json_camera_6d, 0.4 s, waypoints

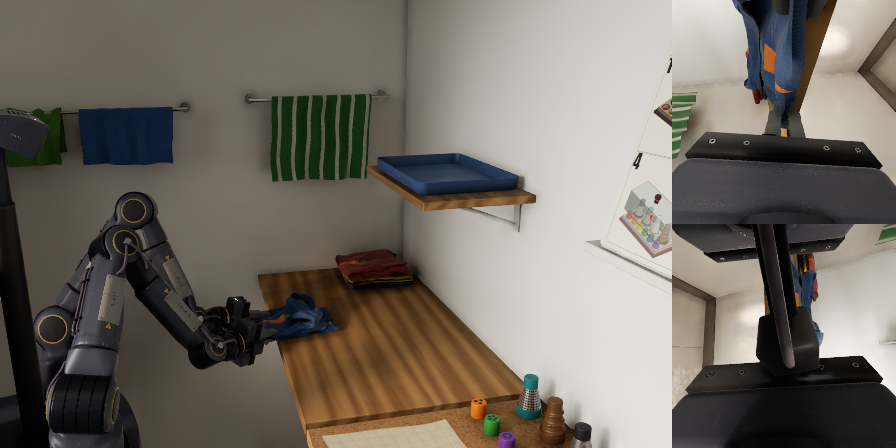R -169 290 1629, 58 -3 81, 24 -95 -21, 8. L -197 260 1738, 76 5 64, -24 95 21, 7. Base. Camera 729, -1 -96 -27
{"right": {"position": [-0.169, 0.290, 1.629], "rotation": [-0.779, -0.315, 0.543, 0.241, -0.949, -0.206], "gripper": 0.008}, "left": {"position": [-0.197, 0.260, 1.738], "rotation": [0.599, 0.314, -0.736, -0.240, 0.948, 0.209], "gripper": 0.007}, "base": [0.000, 0.000, 0.000]}

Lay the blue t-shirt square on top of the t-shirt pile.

{"right": {"position": [-0.168, 0.289, 1.629], "rotation": [-0.778, -0.318, 0.542, 0.244, -0.948, -0.205], "gripper": 0.005}, "left": {"position": [-0.197, 0.258, 1.737], "rotation": [0.599, 0.316, -0.736, -0.244, 0.947, 0.207], "gripper": 0.004}, "base": [0.000, 0.000, 0.000]}
